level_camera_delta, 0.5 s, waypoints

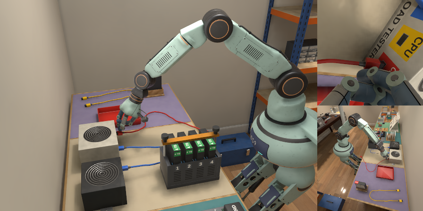R -175 694 1015, -45 89 -11, -86 -46 -23, 12, tips 0 29 102, -7 -9 136, -2 2 144. Base. Camera 757, -1 49 87, 100 2 0

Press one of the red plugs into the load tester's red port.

R498496500500500499489t500500499i499516505m500499498 B500501500
